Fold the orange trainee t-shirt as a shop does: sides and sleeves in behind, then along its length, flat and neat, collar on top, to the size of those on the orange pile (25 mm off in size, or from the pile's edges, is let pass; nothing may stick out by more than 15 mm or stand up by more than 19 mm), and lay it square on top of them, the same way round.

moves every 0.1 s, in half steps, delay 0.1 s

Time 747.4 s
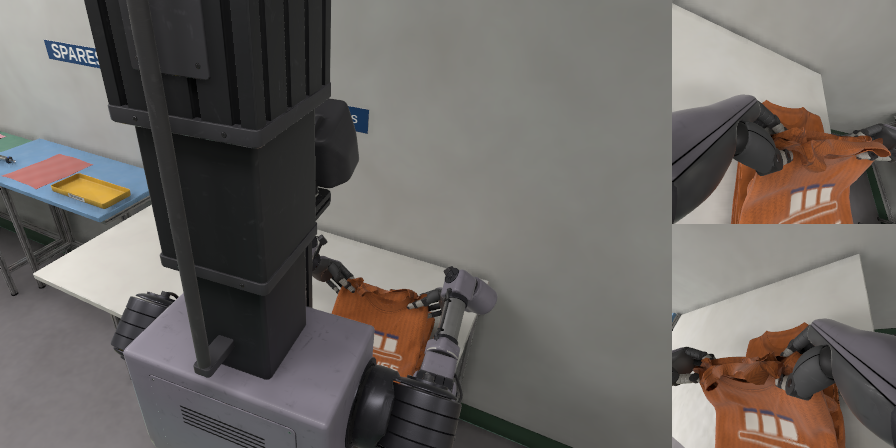C532 R556724509413548511536546581005t511537623i521557625m505558625r489554622l471552610e550700412 L515724526571548448470454416005t513461623i522441626m505442626r489445622l471448609e450699452

R496500489 L496500489 B506500500
R494500485 L494500485 B508500500
R493500483 L493500483 B509500500
R492500480 L492500480 B511500500
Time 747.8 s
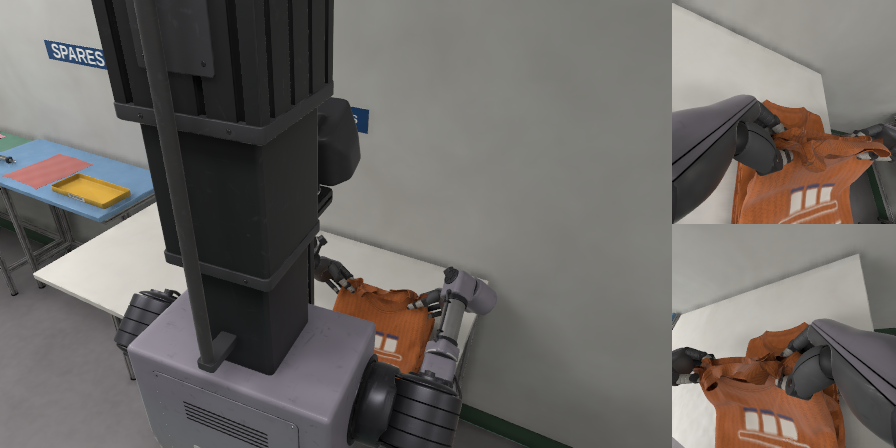C532 R556724509413549512537546581005t511537623i521557625m505558625r489554622l471552610e550703412 L515724526571548448470454416005t513461623i522441626m505442626r489445622l471448609e451702452

R490500476 L490500476 B513500500
R490500476 L490498476 B514500500
R488500475 L490498476 B515500500
R487500473 L489502472 B515500500
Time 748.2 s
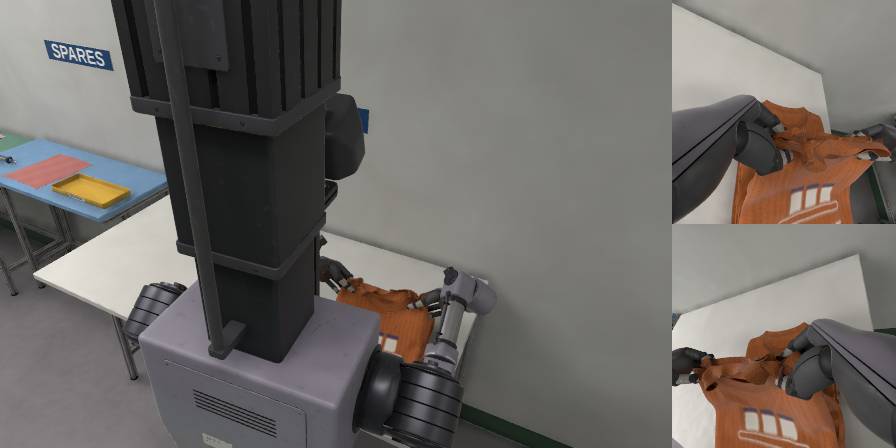C532 R556724509413549512537546581005t511537623i521557625m505558625r489554622l471552610e550707413 L515724526571548448470454416005t513461623i522441626m505442626r489445622l471448609e451707453

R489500472 L488500470 B516500500
R489500472 L489500472 B515500500
R489500472 L489500472 B515500500
R490498474 L488500475 B515500500
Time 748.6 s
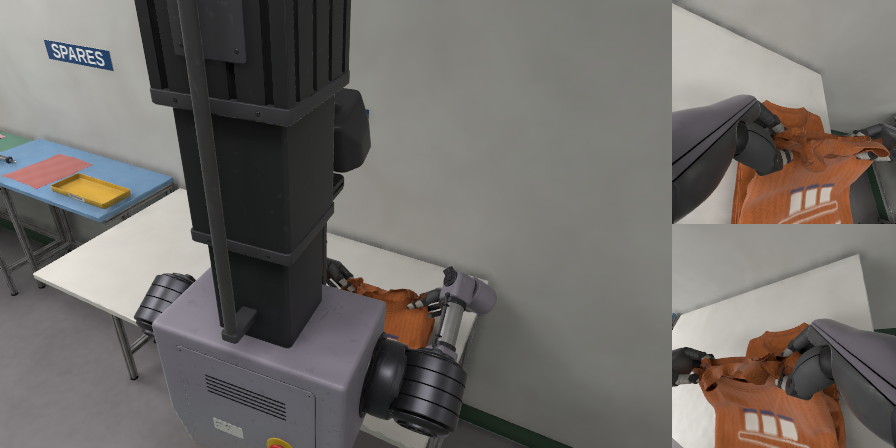C532 R556724510413549512537546581005t511537623i521557625m505558625r489554622l471552610e550711414 L515724526571548448470454416005t513461623i522441626m505442626r489445622l471448609e452711453

R490500474 L488502475 B514500500
R491500478 L491500478 B512500500
R492500480 L492500480 B511500500
R493500483 L493500483 B509500500
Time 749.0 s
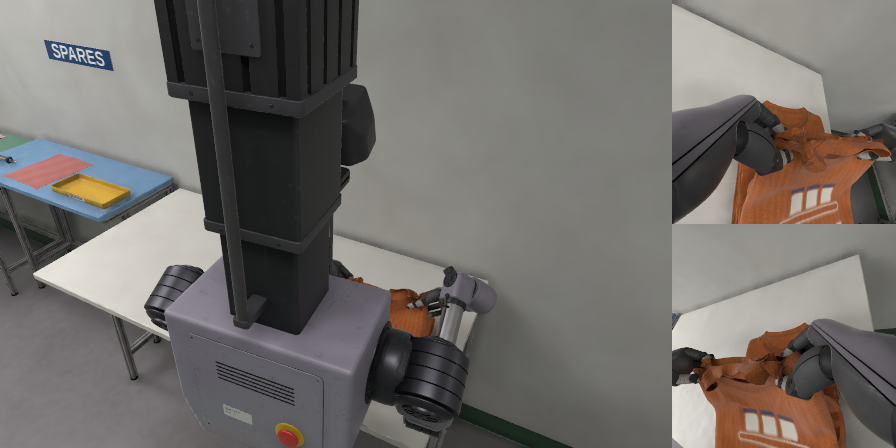C532 R556724510413549512537546581005t511537623i521557625m505558625r489554622l471552610e550714415 L515724526571548448470454416005t513461623i521441626m505442626r489445622l471448609e452714454

R493500488 L496500489 B507500500
R494500491 L496500491 B505500500
R498502494 L497500493 B503500500
hold
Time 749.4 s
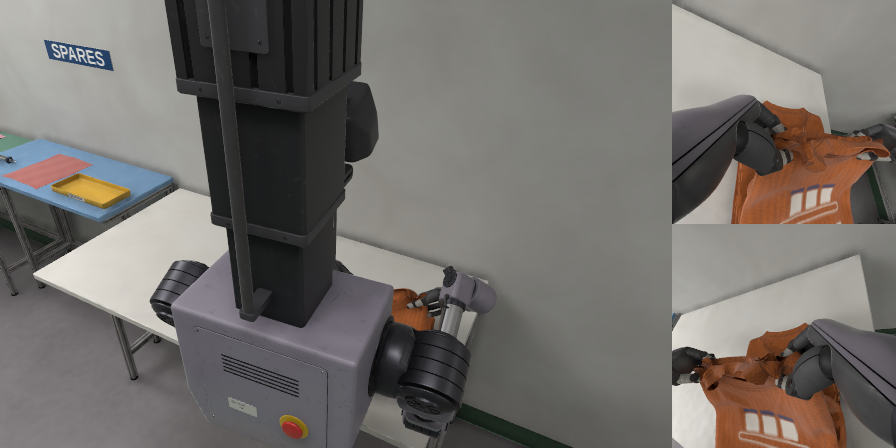C532 R556724510413548512536546581005t511537623i521557625m505558625r489554622l471552610e550715415 L515724527571548448470454416005t513461623i522441626m505442626r489445622l471448609e453715455

hold
hold
R502506506496502501500 L502506506497498503500
R504510511494504500500 L504512511493496505500
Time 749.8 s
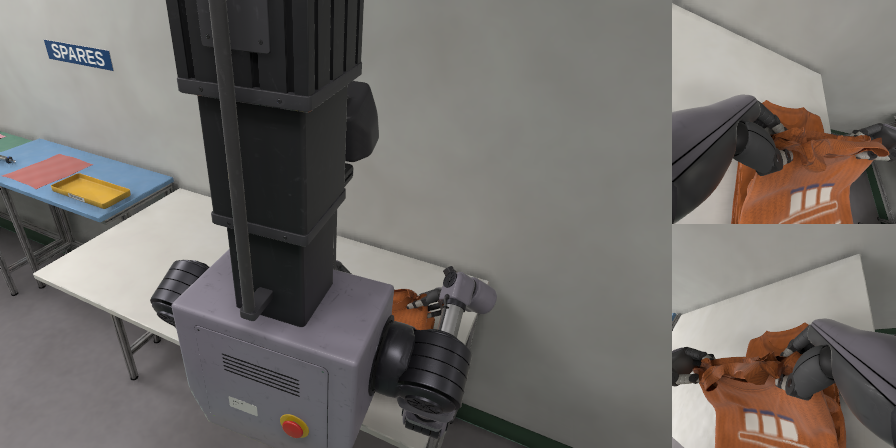C532 R556724510413548511536546581005t511537623i521557625m505558625r489554622l471552610e551715416 L515724526570548448470454416005t513461623i522441626m505442626r489445622l471448609e453714455

R506514515491506499500 L506514515493494505500
R506518515489506500500 L506518515492492507500
R507520517487508501500 L507520517491492510500
R509520518487510499500 L509520518491492510500
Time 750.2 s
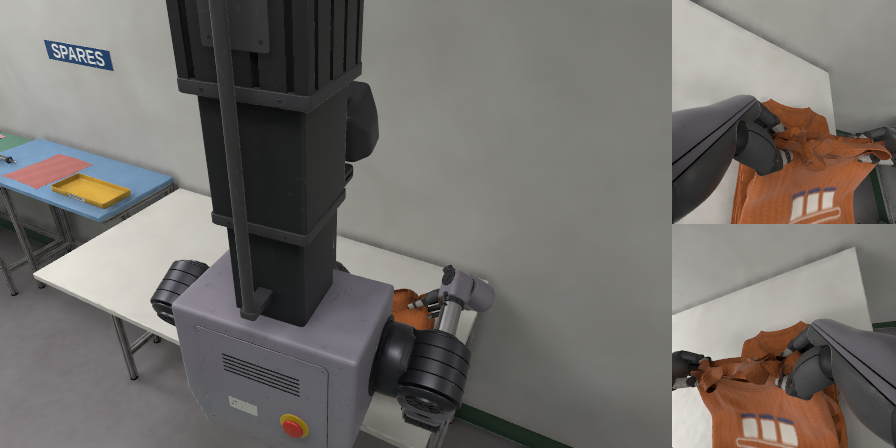C532 R557728513413549512539552576005t511537623i521557625m505558625r489553622l471552610e550713419 L516728530571549448476448418005t513461623i522441626m505442626r489445622l471448609e456713457

R507520519487510499500 L510520520491492510500m500510495
R507522519485510500500 L507522519489490511500
R508524520482510499500 L507524519489488511500
R508522520482512499500i499482493 L508522520490488513500
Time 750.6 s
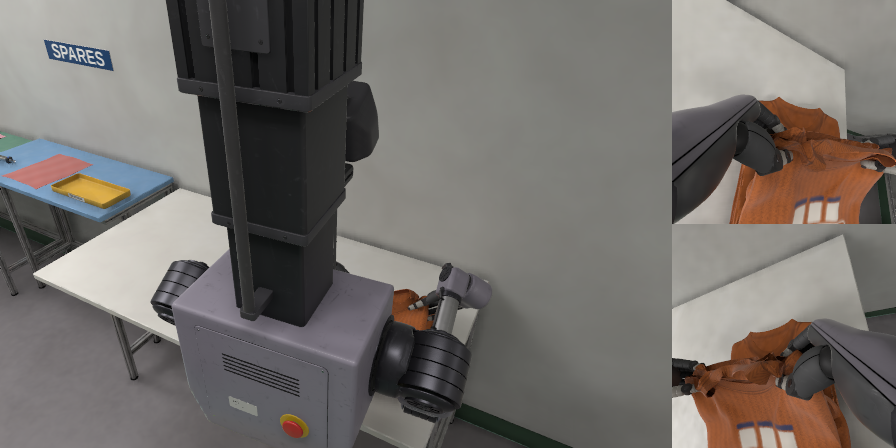C532 R559733517414550512545560566005t511537623i521557625m505558625r489553622l471552610e550709424 L518733534570550449486440421005t513461623i522441626m505442626r489445622l471448609e459710461

R507522519485512500500 L508522520488488513500
R507522519484512498500 L510522520488486513500
R507522519482514499500t508530486m500490496 L509522518488486513500
R507522519480516499500l500499500 L507522517488486513500
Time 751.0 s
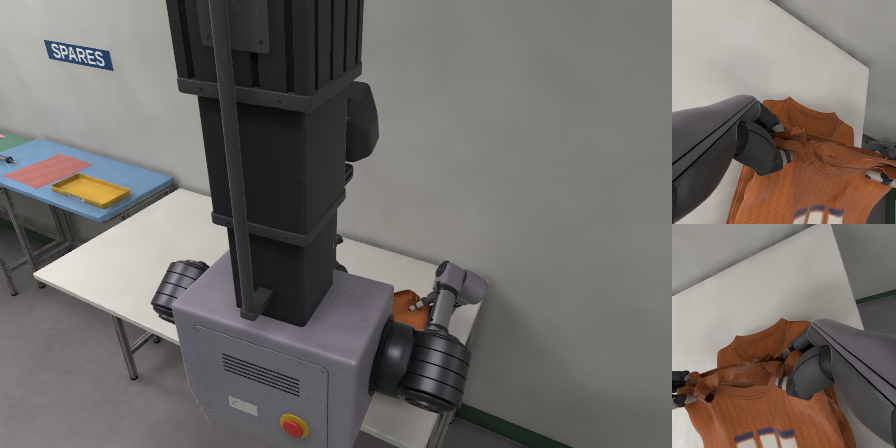C532 R561738521416552513550567554005t511537623i521556626m505558625r489553622l471552610e550706429 L520738538570552451499433426005t513461623i522441626m505442626r489445622l471448609e463705465

R507520517482516499500 L507520517488486513500
R504520516482514499500 L507520517487484512500
R506518515485514500500 L506516515487486512500
R505514513485514500500 L504514511489488511500
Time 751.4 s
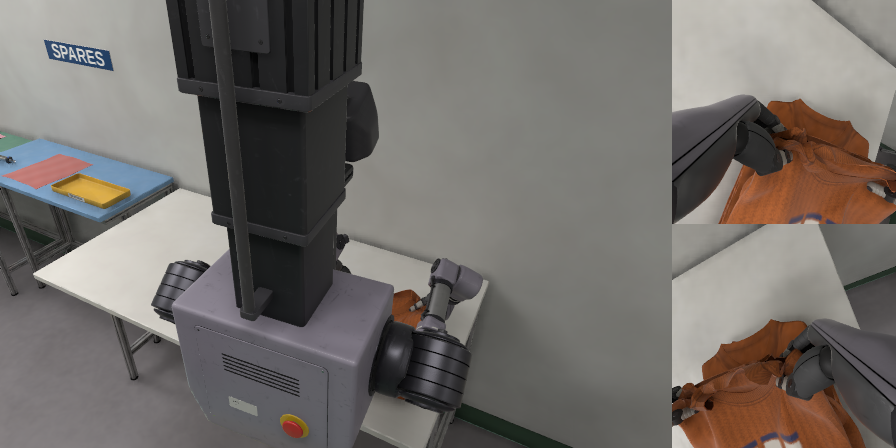C532 R562742525417554515555574539005t510537623i521556626m505558626r489553622l471551610e550701435 L521742542571554454513426434005t512461623i521441626m505442626r489445622l471448609e466701469

R504512511485512500500 L504512511492488512500
R504510509487510499500t508531486 L504512509491488510500
R503510507488510498500 L504510509491488510500
R503508507488510498500 L503508507493490509500
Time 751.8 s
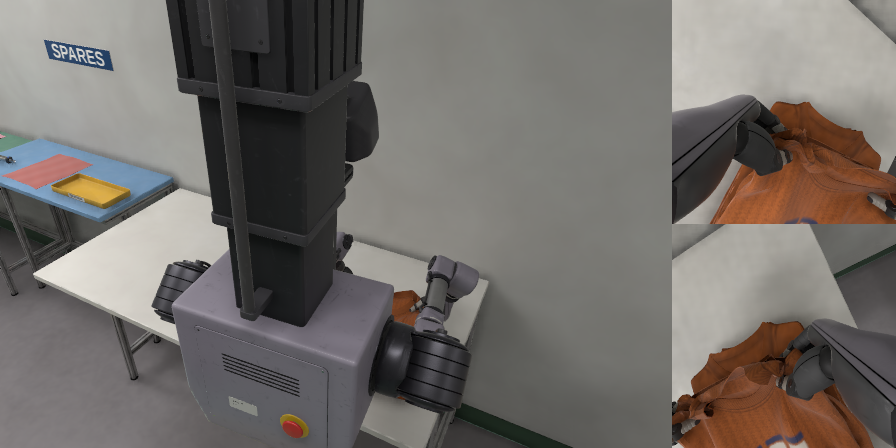C532 R563745527419556517558577526005t510537623i521556626m505558626r489553622l471551610e550697439 L522745544570556456524423441005t512461623i521441626m505442626r489445622l471448609e469696472

R502508506488508498500 L502508506494492507500
R502506506491508499500i499482492 L502506506494492507500
R502504506494508500500 L502504506494492507500
R501502504495506498500 L501502504496494506500
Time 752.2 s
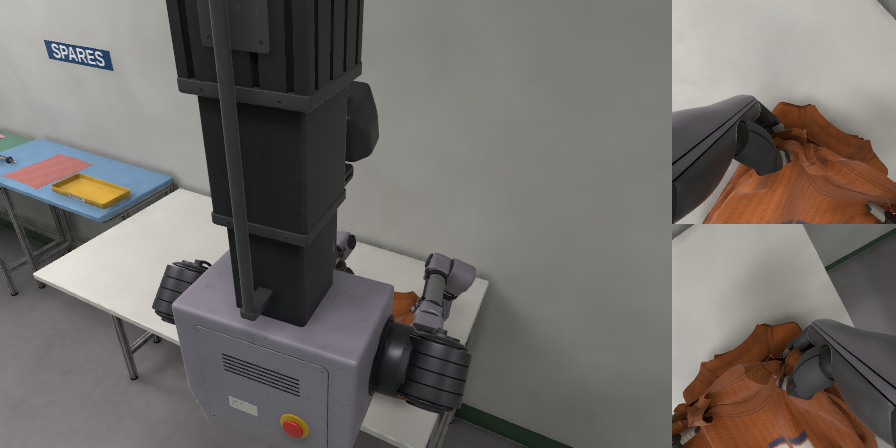C532 R563747529420557518560578516005t510537623i521556626m505558626r489554622l471551610e551694442 L522747545570558457532422446005t512461623i521441626m505442626r489445622l471448609e471693474

R501502502
R500502500498502501500
hold
R501500502500500500500
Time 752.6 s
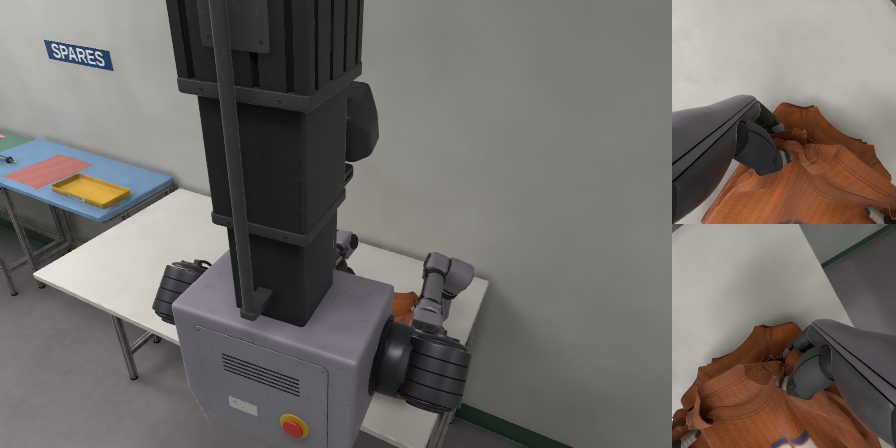C532 R563747529421558518560579513005t510537623i521556626m505558626r489554622l471551610e551693442 L522747546569558458534422448005t512461623i521441626m505442626r489445622l471448609e471693474

R500500500
hold
hold
hold
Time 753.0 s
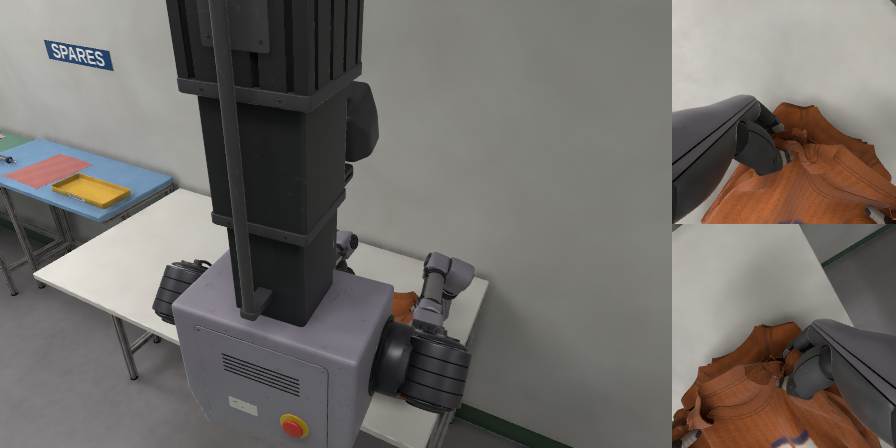C532 R564747529421558518561578514005t510537623i521556626m505558626r489554622l471551610e551693442 L522747546569558458534422448005t512461623i521441626m505442626r489445622l471448609e471693474

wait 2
R501504502495504498500 L503506501498494505500
R501506504491508493500r500495498 L505510502496492510500
R501504504493506492500t508523491i499488494m500493496r500498498l500502500 L503504503499494509500t505479492i499514495m500507497r500503498l500498500
R501500502496502495500t506510498i500495498m500496499r500501499l499504500 L501500502503498507500t504492498i499507498m500503498r500499499l499495500
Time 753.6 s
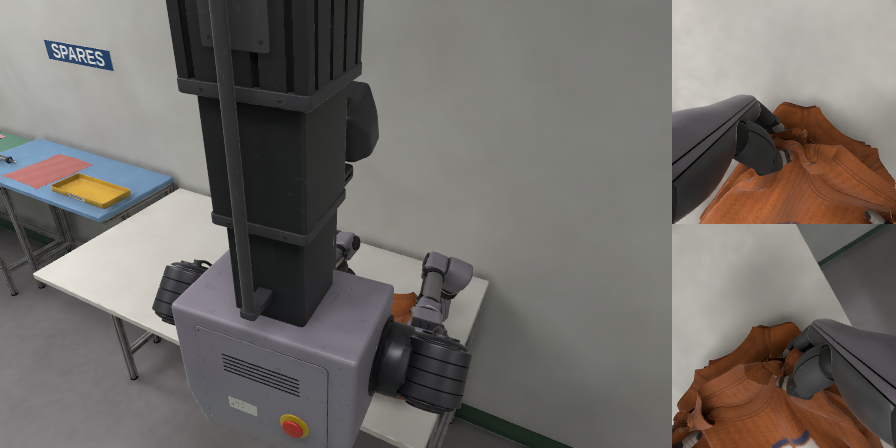C532 R564748529423561518563577508005t510537623i521556626m505558626r489554622l471551610e550691444 L523748546568561459539422451005t512461623i521441626m505442626r489445622l471448609e473691475

R501500497498500494500t505497501i500504500m500502500r499507499l498509500 L497500499502498506500t503505501i500498499m500496499r499493499l498489500
R504498499498500494500t505498501i500502500m500499500r500504500l499507500 L498498501502498506500t503503501i500501499m500500499r500497499l499495500
R508498499t504495500i500505499m500503499r499506500l499507500 L493498505501500504500t502506500i500498499m500497499r500495500l499494500
R514500499t503493500i501507500m500506499r499506500l499506500 L492500507t501507500i500495500m500495500r500495500l499495500
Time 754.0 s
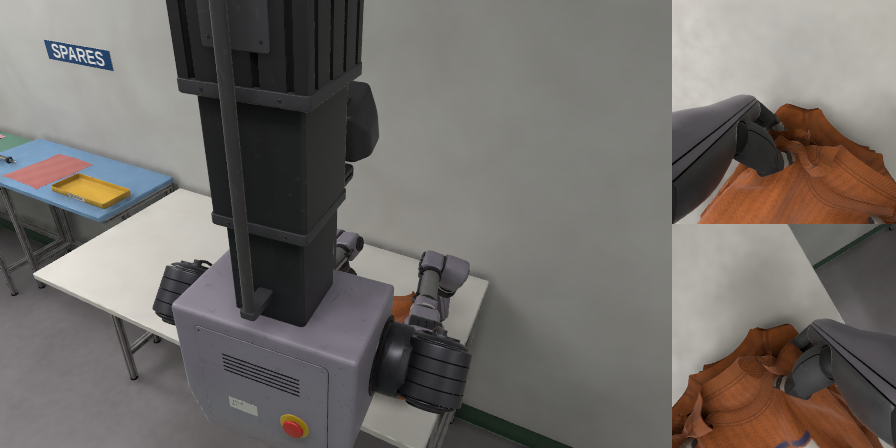C532 R564748529425564517566575507010t514534625i522559626m505559626r488559622l469559610e549691444 L522748546566564461543425449011t515466624i522440625m505440625r488440621l469440609e474691474

R521500498t502493500i501507500m500507499l499506500 L487500512t501507500
R525500499t500496500i500503500m500503500r500503500 L484500515t500504500m500497500
R530500501t499500500 L482498520t499500500i500499500
R534500499 L480498521i500501500m500501500
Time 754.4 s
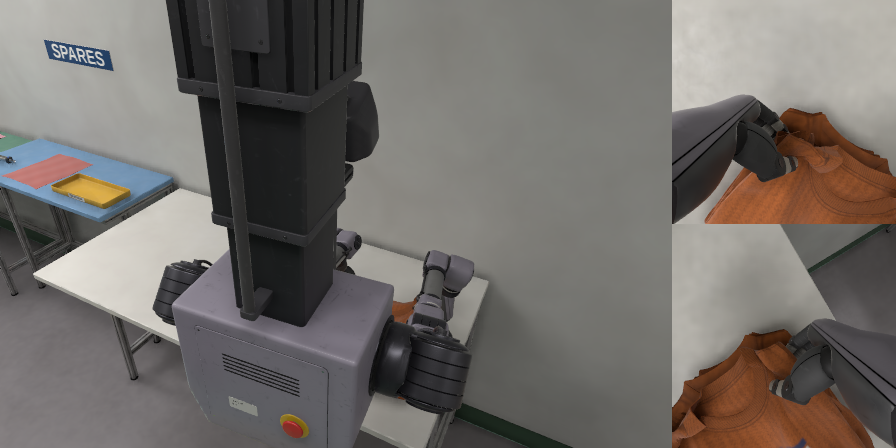C532 R569748529425564517566575507023t516527625i522566625m505565625r488565621l468566610e553689445 L520748549566564461543425449023t516473624i522435625m505435625r488435621l468435609e472689477

R536498499i500499500 L478500522t500498500i500501500
R536500499 L476502520t501496499i500502499r500503500l500502500
R538500498502500499500 L475500523502502499500t501492498i500504499m500501499r501506500l501505500
R538498498504498499500 L477498522504504499500t501491498m500502499
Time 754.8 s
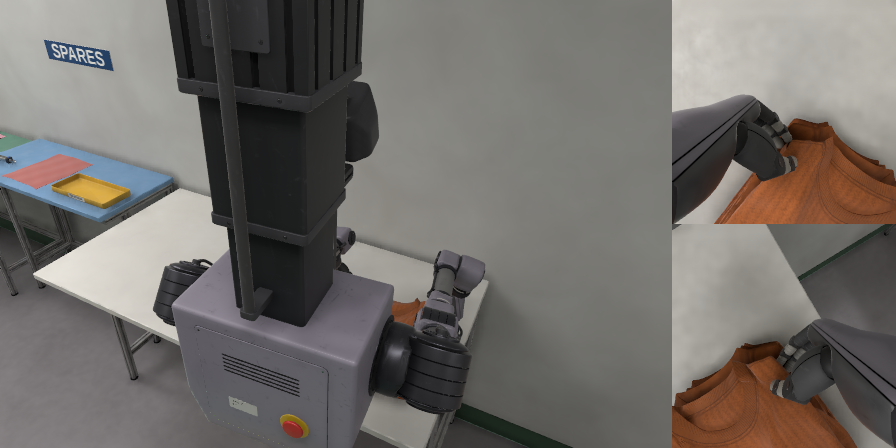C532 R577748529425564517566575507021t516529625i522565625m505565625r488565621l468566610e558685446 L515748553566564461543425449019t515470624i522437625m505436625r488436621l468436609e469685482

R540498493507494497500 L472496522506504498500t500502501i500498501m500500501r500498500l500498500
R536494494510492498500 L471494520509508494500i500497501m500499501
R535486490514488497500 L472486516512512493500l499496500
R532474489517484495500 L473476513516514491500
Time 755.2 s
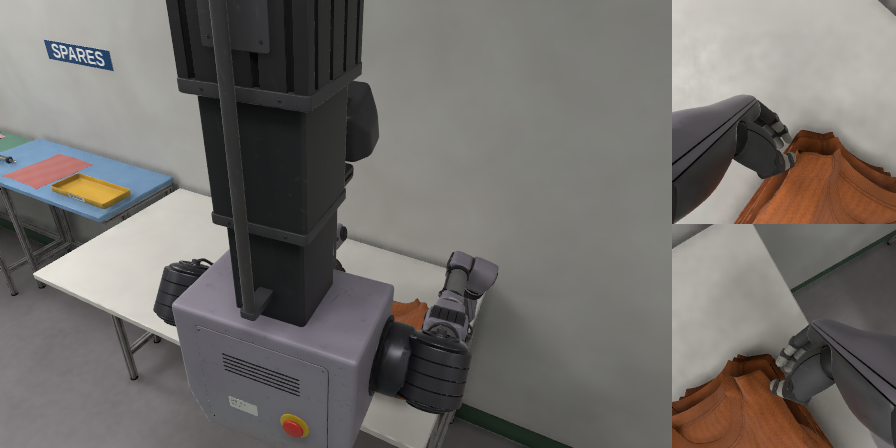C532 R585747527425564518567573515021t516529625i522564625m505565625r488565621l468566610e563686444 L509747558566564461538427443018t515469624i522436625m505436625r488436622l468436609e465686483

R527466487522482496500 L475466508519518488500
R517460489524480495500 L480460504521522487500
R510460492524480495500 L487460501521520487500
R506464493520482496500 L491464499517518489500
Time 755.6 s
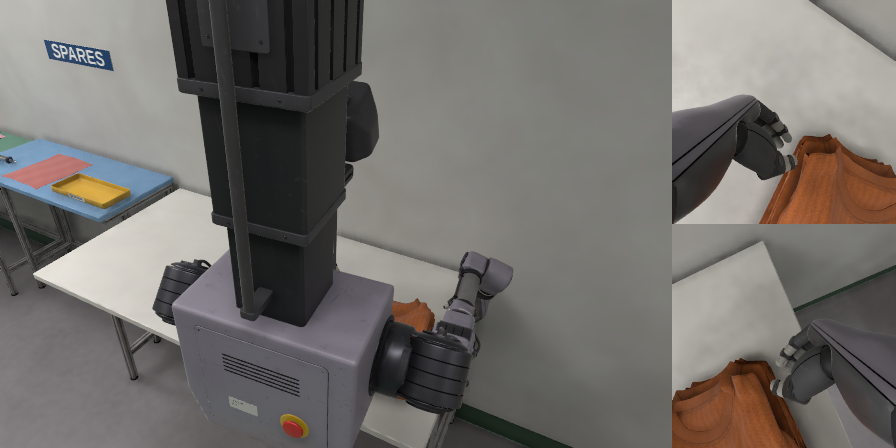C532 R590739525426565518566566535021t516529625i522564625m505564625r488565621l468566610e565694437 L504739560566565461523434429019t515470624i522436625m505436625r488436622l468435609e459694479

R502478495512488497500 L497480497510510492500
hold
L500500500
L498500501500500500500
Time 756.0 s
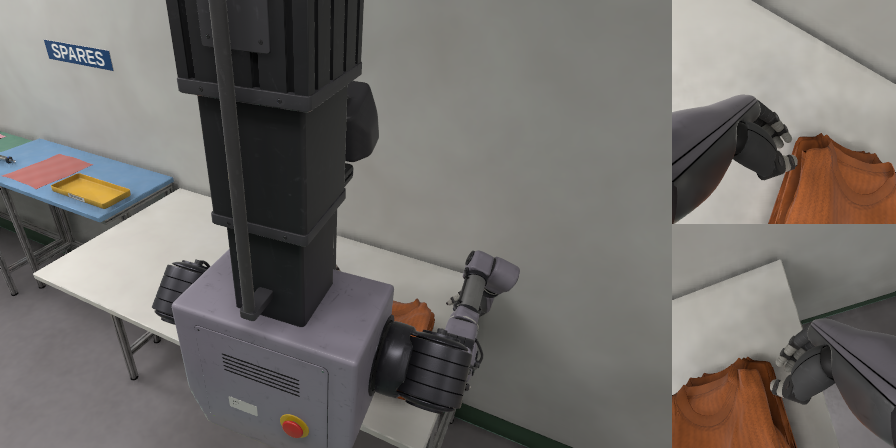C532 R591736524426565517564562545021t516529625i522564625m505564625r488565621l468566610e566695435 L504736559566564461515438423019t515470624i522436625m505436625r488436622l468435609e457696478

R500500500501500502500 L498500501500502500500
R499500498505498502500 L499498498503506497500
R499500496512494502500 L497496497508508493500
R498500494513490501500 L495498493511510489500
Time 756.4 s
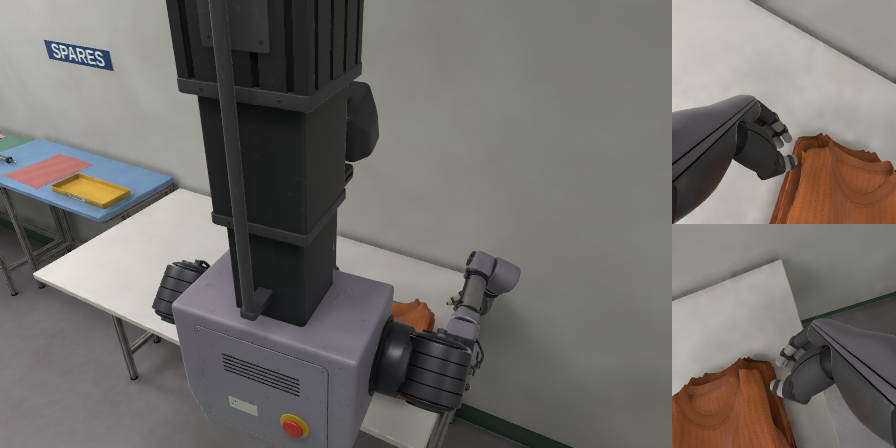C532 R591735524425564518563561547021t516529625i522564625m505564625r488565621l468566610e566697433 L503735559566564460512439422019t515470624i522436625m505436625r488436622l468435609e456697478

R499498492516488502500 L495500493511512489500
R500496494520488501500 L496498495512514487500
R499498492520486501500 L495496493513514484500
R496500491522484502500 L493498492515514483500
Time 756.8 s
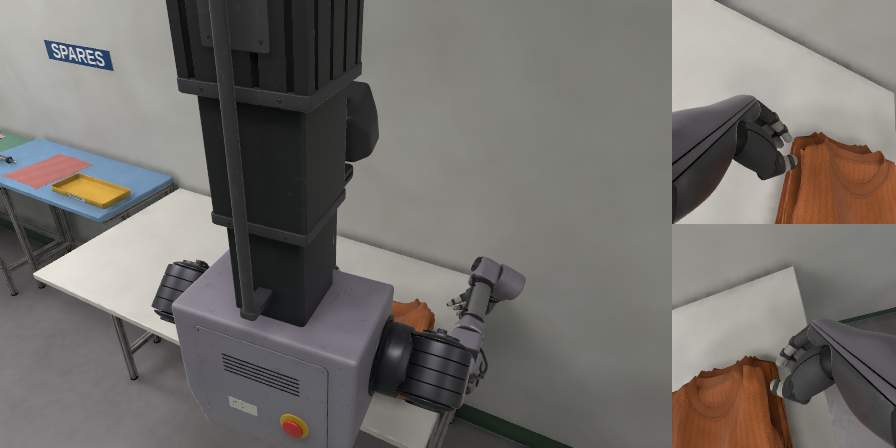C532 R590735523423561519558554560021t516529625i522564625m505564625r488565621l468566610e568700429 L503735558568561460499445416019t515470624i522436625m505436625r488436622l468435609e451700476

R498500490524484501500 L494500491517516483500
R501496491524486501500 L496498491517516483500
R500498489527486502500 L494496491519514482500
R500498489529486502500 L493498492520514479500
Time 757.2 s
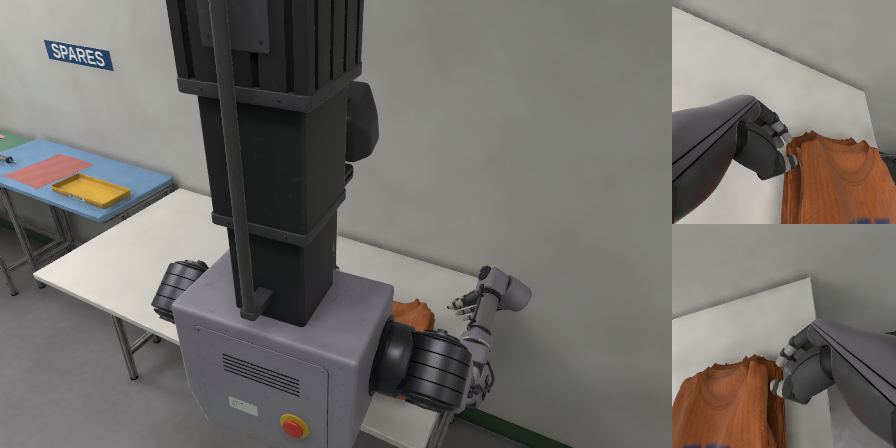C532 R590734521420557521550543576021t516529625i522564625m505564625r488565621l468566610e571704422 L501734556571557459483458411019t515470624i522436625m505436625r488436622l468435609e445704473

R497498488529486502500 L492498490520516479500
R498498490530484501500 L492498490520516479500
R498498490530484501500 L494498491522514478500
R499498487530486501500 L494500491522514478500
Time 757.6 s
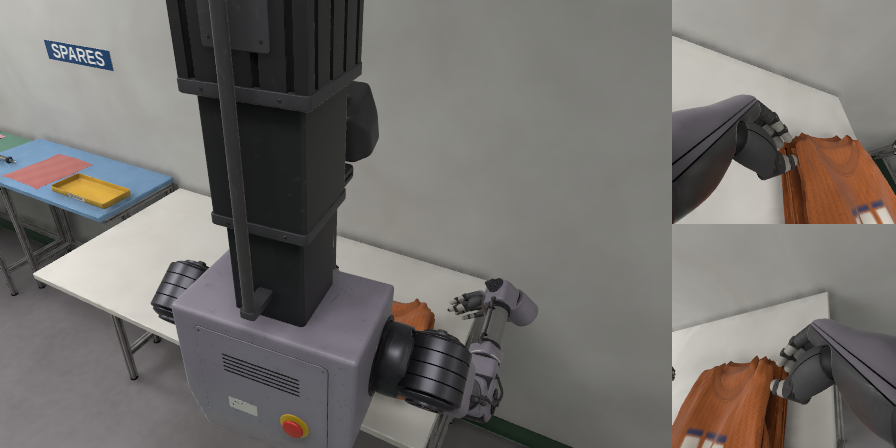C532 R589734518418552523540524588021t516529625i522564625m505564625r488565621l468566610e575706416 L500733554575553459467475409019t515470624i522436625m505436625r488436622l468435609e438707471

R497500486532486500500 L494498490523514476500
R497500488532486500500 L494498490523514476500
R497500488532486500500 L494500490523514478500
R498498490532488500500 L494498491523512478500
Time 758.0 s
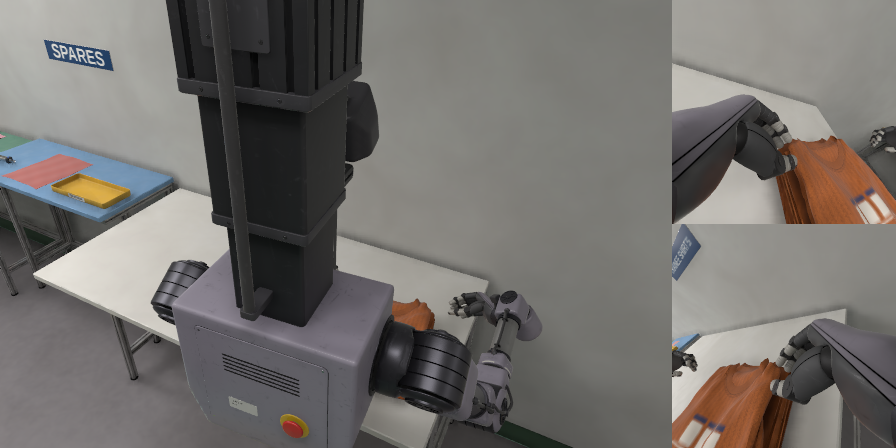C532 R588733516415546526530502595021t516529625i522564625m505564625r488565621l468566610e578706411 L499733552579546459455498411019t515470624i522436625m505436625r488436622l468435609e432707470

R498498490532490500500 L494498491523512478500
R497498488534490499500 L494500490525510477500
R497498488533492497500 L494500490526508479500
R498498490532492498500 L494500490524508480500
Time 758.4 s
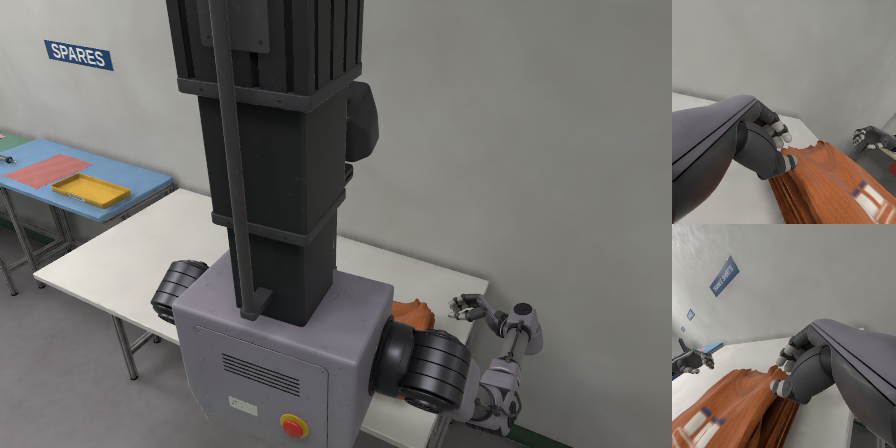C532 R588732514413540530522477595021t516529625i522564625m505564625r488565621l468566610e581705410 L498732550583541461450523417019t515470624i522436625m505436625r488436622l468435609e429707471

R498500490532492498500 L494498491524508480500
R499498492531494496500 L495498493523506482500
R496500491529496497500 L495498493523504482500
R496500491527496498500 L496500491521504483500
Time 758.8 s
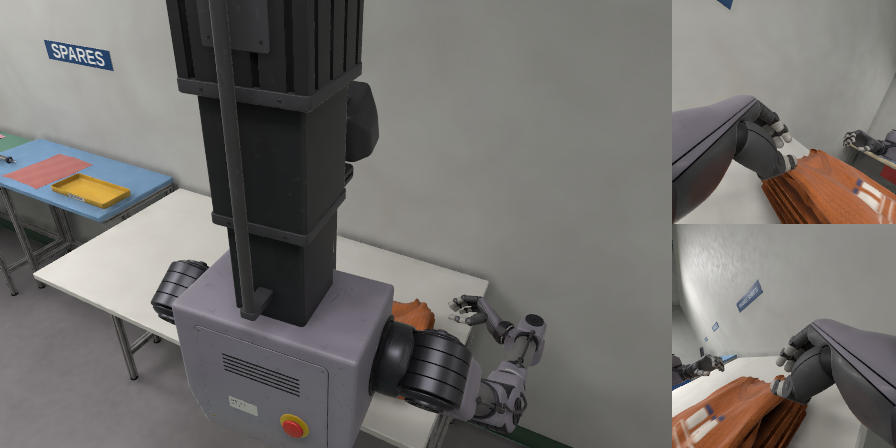C532 R587732512413535535517455588021t516529625i522564625m505564625r488565621l468566610e583703411 L497732548586535464450544425019t515470624i522436625m505436625r488436622l468435609e428705473

R497500493527496498500 L497500493521504483500
R498498494525498497500 L498500494520504486500
R498498494522498496500 L498500494518504486500
R497502493518496497500 L497500493517502489500
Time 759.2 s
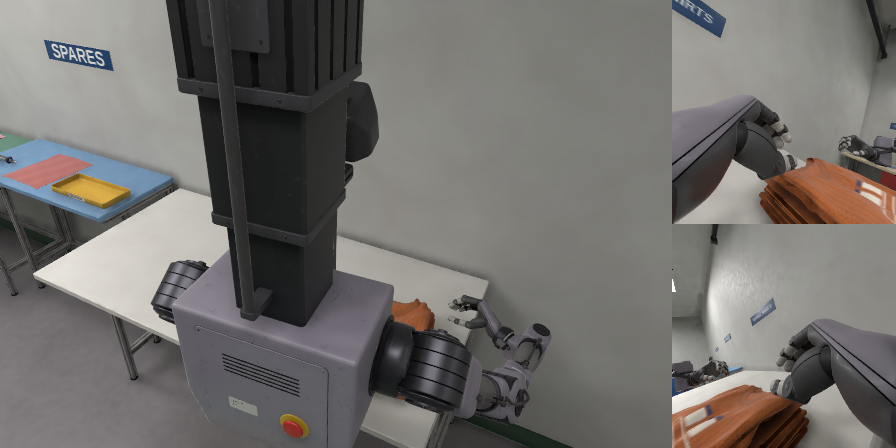C532 R587732510413530539514439578021t516529625i522564625m505564625r488565621l468566610e585700415 L496732547589530467455561435019t515470624i522436625m505436625r488436622l468435609e429702477

R498500494516498498500 L498500494513502490500
R499498496510498498500 L499500496509502494500
R499500498
R500500500500500500500
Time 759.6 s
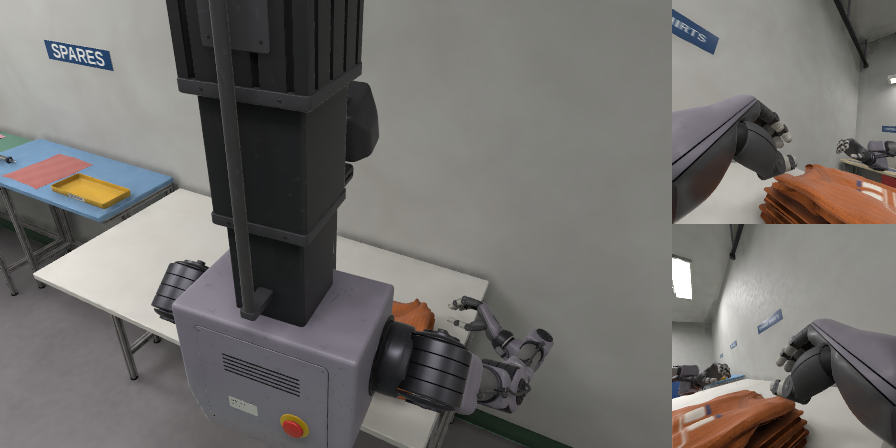C532 R586731509413527541512431572021t516529625i522564625m505564625r488565621l468566610e586696419 L496732546591528468458569441019t515470624i522436625m505436625r488436622l468435609e430700479

hold
hold
R500502500
R500510500e501506504 L501508502e500510500
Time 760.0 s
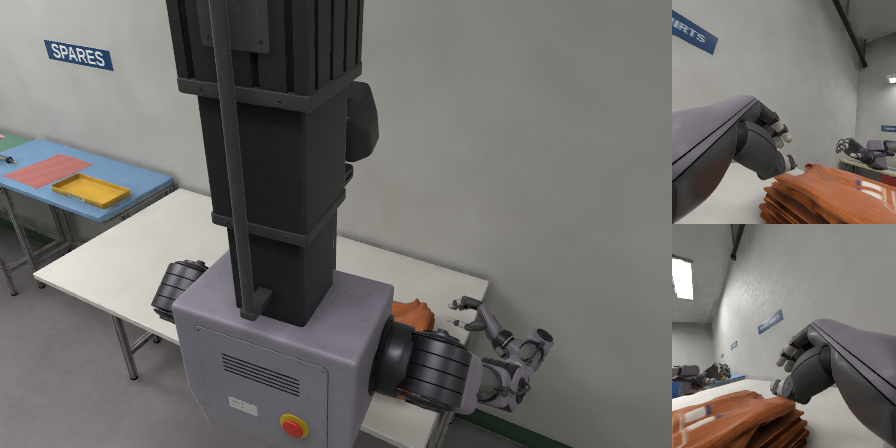C532 R586732509413527541512431572021t516529625i522564625m505564625r488565621l468566610e586697419 L496732546591528468458569441019t515470624i522436625m505436625r488436622l468435609e430700479

R500526500e501524502 L500526500e500526500
R500542500e502530510 L500542500e501536504
R500550500e505520524 L500550500e506534510
R501548502e505518524 L501548502e506532510
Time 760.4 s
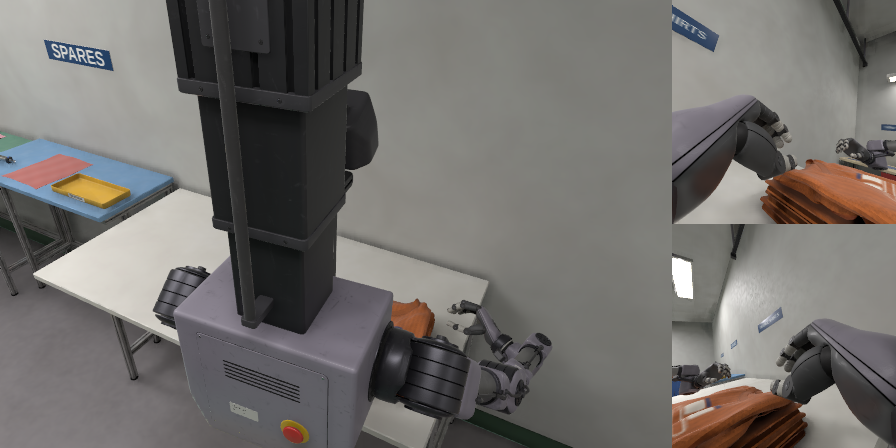C532 R586739509413527541512431572021t516529625i522564625m505564625r488565621l468566610e586701421 L496738546591528468458569441019t515470624i522436625m505436625r488436622l468435609e431705480

R501542502e503532507 L501544502e501538504
R500532500e495564476 L498532501e494552490
R499518498e493558471 L497518499e490542487
hold
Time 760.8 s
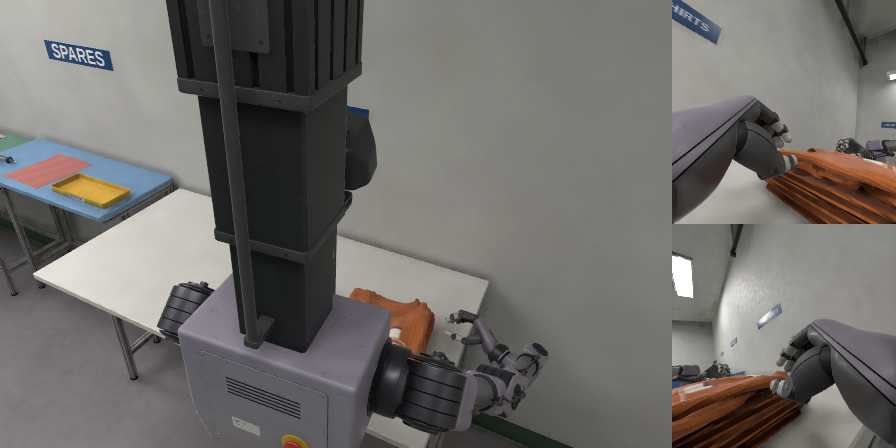C532 R586747509413527541512431572021t516529625i522564625m505564625r488565621l468566610e586711419 L496747546591528468458569441019t515470624i522436625m505436625r488436622l468435609e430715479

hold
hold
hold
B501500500
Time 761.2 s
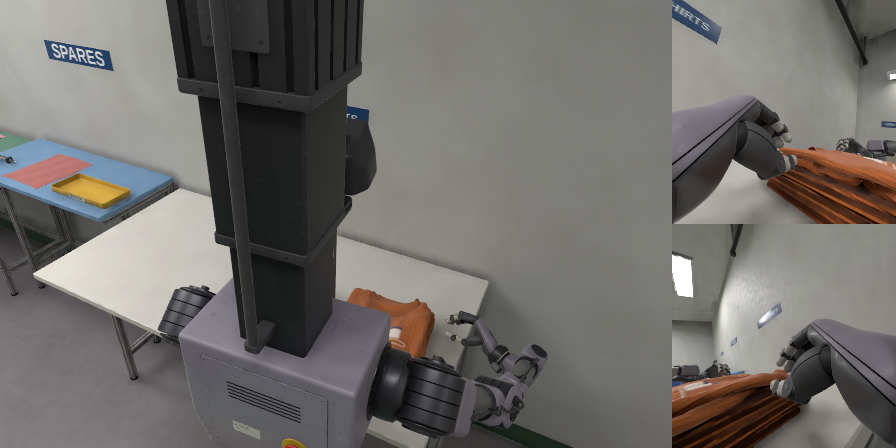C532 R586746510413527541512431572021t516529625i522564625m505564625r488565621l468566610e586711419 L496746546591528468458569441019t515470624i522436625m505436625r488436622l468435609e430714479

B509499500
B523498501
B536496501
B541495501
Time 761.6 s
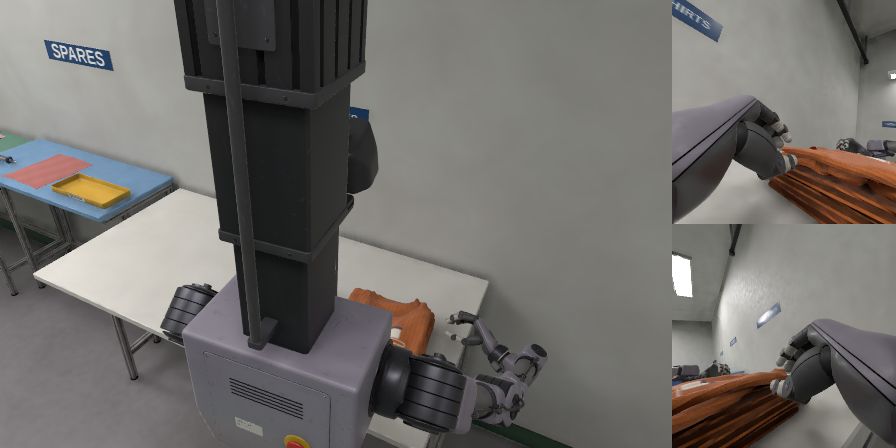C532 R588747514413527541512431572021t516529625i522564625m505564625r488565621l468566610e590712426 L498747550591528468458569441019t515470624i522436625m505436625r488436622l468435609e434715486

B534496500
B518498500
hold
hold
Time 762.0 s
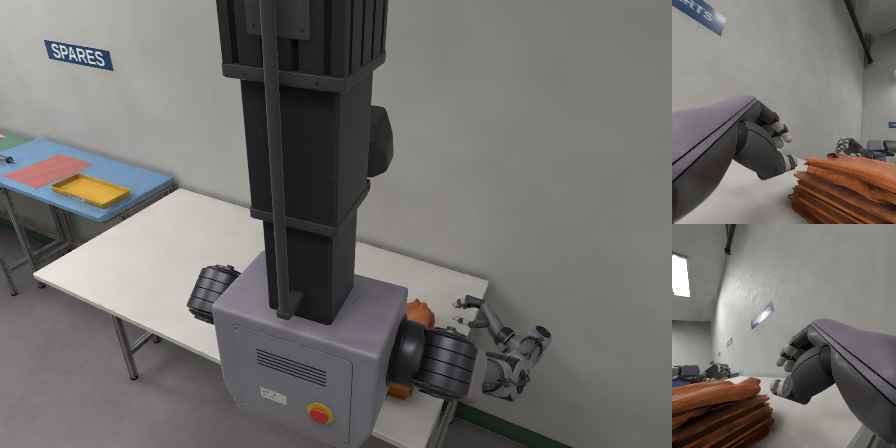C532 R595746527413527541512431571021t516529625i522564625m505564625r488565621l468566610e594711435 L505746563591528468458569441019t515470624i522436625m505436625r488436622l468435609e438714495

hold
hold
hold
hold
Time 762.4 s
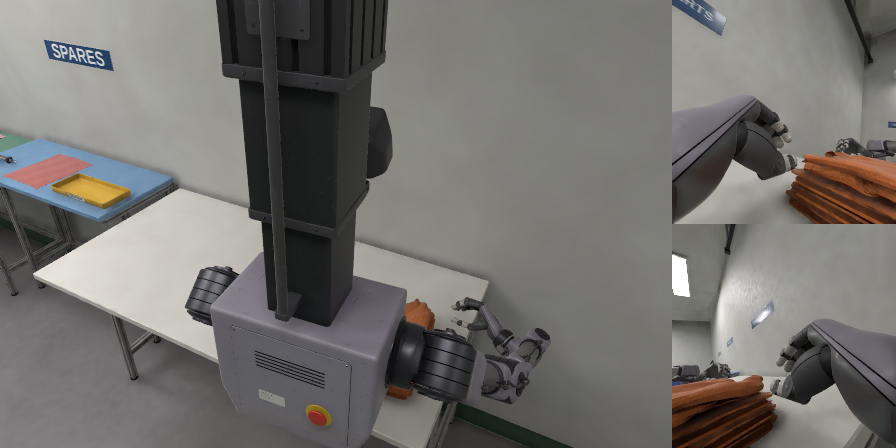C532 R594746526413527541512431572021t516529625i522564625m505564625r488565621l468566610e594712435 L504746562591528468458569441019t515470624i522436625m505436625r488436622l468435609e438714495

R492498497508498493500i500501500m500501500r500501500 L502498493511502500500
R485494495516496487500t499499500i500502500m500502500r500502500l500502500 L504494490521504498500t500502500i500499500m500499500r500499500l500499500
R483494496520494486500t499496500i500504500m500504500r500504500l499504500 L506492487525506497500t500504500i500496500m500496500r500496500l499496500
R481494497519494484500t500498500i500501500m500501500r500501500l500501500 L505492485525506497500t500501500i500499500m500499500r500499500l500499500
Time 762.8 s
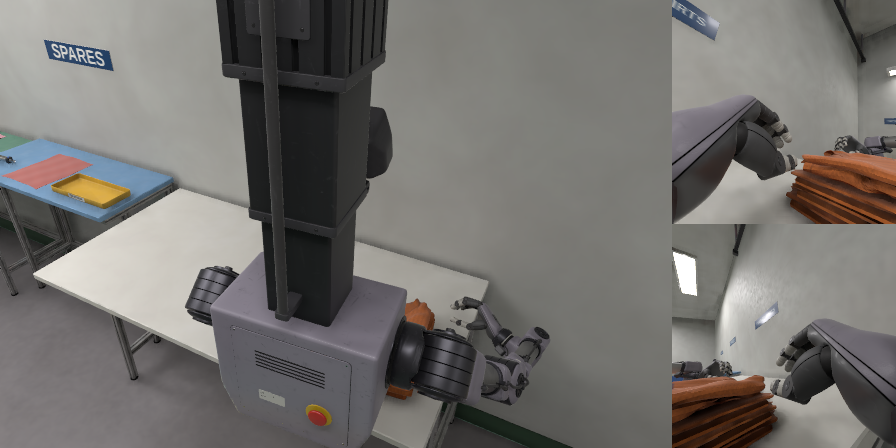C532 R592746525414530541506425566023t515528625i522566625m505566625r488566621l468567610e593712435 L504746560590530470458575449021t515471624i522435625m505435625r488435622l468434609e439714495

R483494496519494484500t500496500i500504500m500504500r500503500l499503500 L506492487525506499500t500504500i500497500m500497500r500496500l499497500
R482496492519494484500t500499500i500501500m500501500r500501500l500501500 L505494485525506499500t500501500i500499500m500499500r500499500l500499500
R483494494519494484500t500496500i500504500m500504500r500504500l499504500 L505492485525506497500t500505500i500495500m500495500r500495500l499496500
R483494494519494484500t500499500i500501500m500501500r500501500l500501500 L506492487525506497500t500501500i500499500m500499500r500499500l500499500
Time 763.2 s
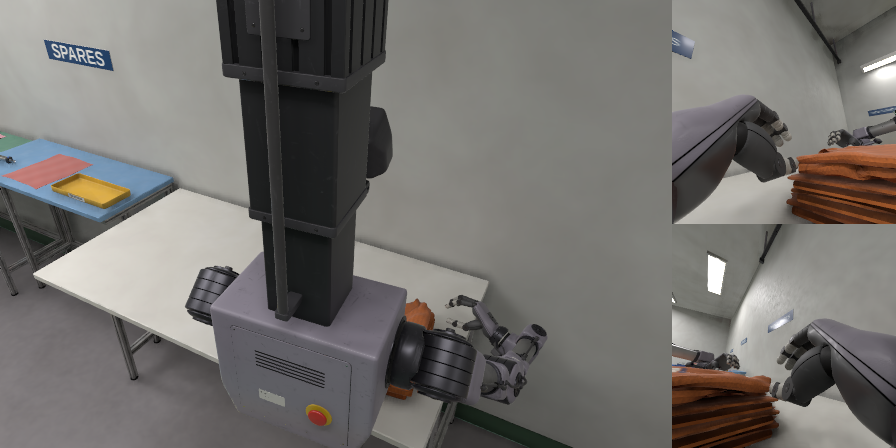C532 R589745524416534542493416554029t515525625i522569625m505569625r487569622l467570610e592713434 L506744557590535472457584466027t515474624i522432625m505432625r487432622l467431609e439715495

R483494494520494486500t500496500i500504500m500504500r500504500l499504500 L506492487525506499500t500504500i500496500m500496500r500496500l499496500
R481496495520494486500t500499500i500501500m500501500r500501500l500501500 L505492485525506499500t500501500i500499500m500499500r500499500l500499500
R481496495519494484500t500496500i500504500m500504500r500504500l499504500 L505494485525506499500t500505500i500496500m500496500r500496500l499496500
R481494495519494484500t500499500i500501500m500501500r500501500l500501500 L505494485525506499500t500501500i500499500m500499500r500499500l500499500
